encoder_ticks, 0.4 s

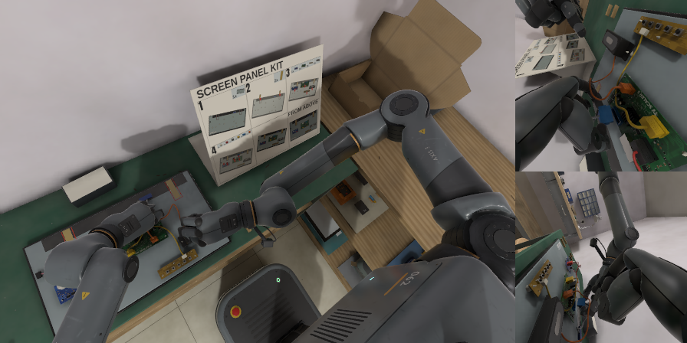R joints 78 43 -105 111 -63 -29 110, 424 167 114, 56 54 -63, -15 81 56, 0, tips 25 43 81, 23 47 124, 6 44 75, -13 40 67. L joints 13 81 -30 123 88 -35 -64, 528 250 49, 51 3 -86, -5 100 0, 14, tips 16 -26 107, 26 -67 109, 6 -45 64, -14 -42 57. Torso joints 613. Base. Camera 280 196 733, 27 -38 -89, -54 -82 18
2933,2538,853,3312,1329,1720,3301,0,25,43,81,23,47,124,6,44,75,-13,40,67,2196,2972,1707,3448,3049,1651,1315,14,16,-26,107,26,-67,109,6,-45,64,-14,-42,57,613,0,0,2048

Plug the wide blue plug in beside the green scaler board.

2933,2538,853,3312,1332,1719,3298,0,24,43,80,24,48,125,6,43,75,-13,40,67,2001,2944,1770,3500,2727,1869,1469,0,18,-36,104,25,-56,104,6,-45,64,-13,-42,57,613,0,0,2048
